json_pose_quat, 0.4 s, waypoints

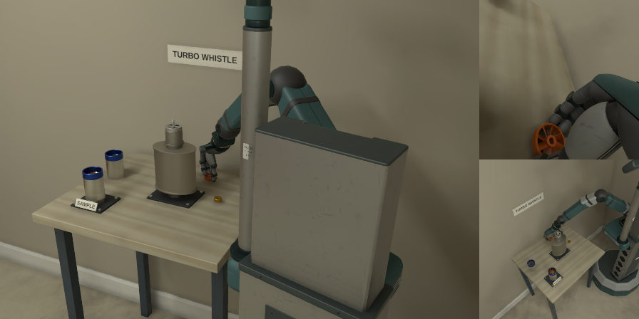R 341 627 775, 1 1 -100, 43 90 2, 40, tips 15 11 124, 21 66 126, 4 66 126. Base. Camera -764 -304 1458, 74 54 -40, 59 -80 2
{"arm": {"position": [0.341, 0.627, 0.775], "rotation": [0.002, 0.220, 0.975, 0.007], "gripper": 0.040, "thumb": [0.015, 0.011, 0.124], "index": [0.021, 0.066, 0.126], "middle": [0.004, 0.066, 0.126]}, "base": [0.000, 0.000, 0.000]}

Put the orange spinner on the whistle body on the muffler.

{"arm": {"position": [0.339, 0.626, 0.816], "rotation": [0.003, 0.221, 0.975, 0.007], "gripper": 0.023, "thumb": [0.016, 0.025, 0.123], "index": [0.021, 0.059, 0.124], "middle": [0.004, 0.064, 0.125]}}
